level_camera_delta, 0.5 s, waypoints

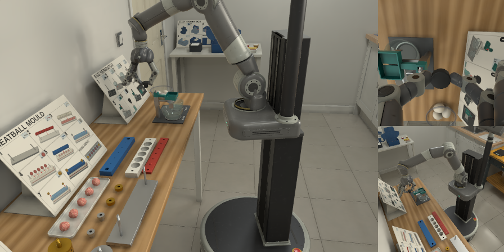R -244 483 1481, 0 100 0, -98 0 20, 28, tips 0 -27 175, 30 103 173, 0 24 178, -30 95 176. Base. Camera 1556, -2 45 89, 100 5 0

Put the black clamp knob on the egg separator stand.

R516500500501437499485t500516495i500505496m500477491r500500500 B500500500
